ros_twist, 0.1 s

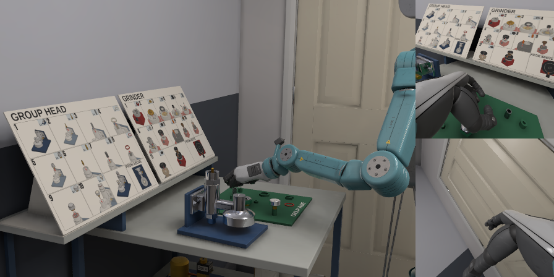R 311 -463 362, 94 33 -1, 32 -89 32, 96, tips 15 -12 123, 21 106 124, 4 106 125. L 528 368 65, 63 -43 -64, -57 -82 0, 13, tips 18 -27 106, 17 -68 107, 7 -43 75. Base. Camera -304 1555 485, 62 -76 -19, -78 -63 1

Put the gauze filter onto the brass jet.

right_twist: {linear: {x: 0.000, y: 0.000, z: 0.000}, angular: {x: 0.00, y: 0.00, z: 0.00}}
right_gripper: {position: 0.096}
right_thumb: {thumb_x: 0.000, thumb_y: 0.000, thumb_z: 0.000}
right_index: {index_x: 0.000, index_y: 0.000, index_z: 0.000}
right_middle: {middle_x: 0.000, middle_y: 0.000, middle_z: 0.000}
left_twist: {linear: {x: 0.050, y: -0.067, z: -0.054}, angular: {x: 0.02, y: 0.01, z: -0.25}}
left_gripper: {position: 0.013}
left_thumb: {thumb_x: 0.000, thumb_y: 0.000, thumb_z: 0.000}
left_index: {index_x: 0.000, index_y: 0.000, index_z: 0.000}
left_middle: {middle_x: 0.000, middle_y: 0.000, middle_z: 0.000}
cmd_vel: {linear: {x: 0.000, y: 0.000}, angular: {z: 0.00}}
